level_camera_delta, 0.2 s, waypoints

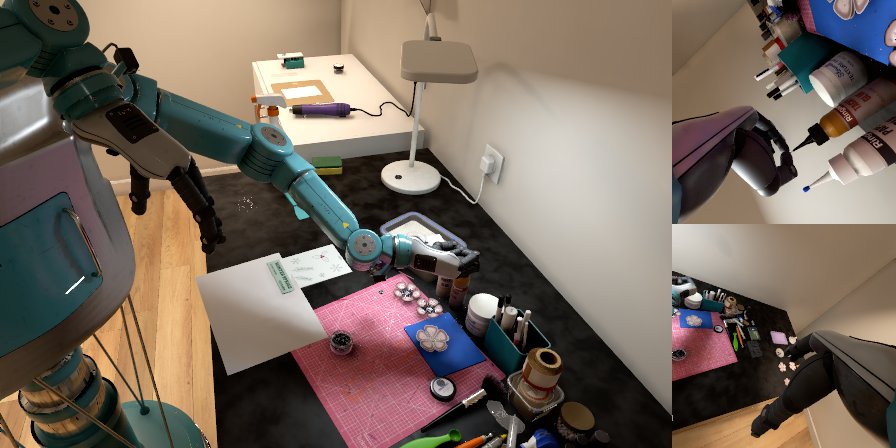R -182 311 420, 0 100 0, 87 0 -50, 96, tips 15 -12 123, 21 106 124, 4 106 125. L 272 592 702, 80 9 59, -60 8 80, 0, tips 18 -37 106, 19 -52 109, 7 -44 69. Camera 754, 0 60 80, 100 0 0

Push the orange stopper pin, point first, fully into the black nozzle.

R500500500 L500506500500500499500t501497499i501502499m500500501
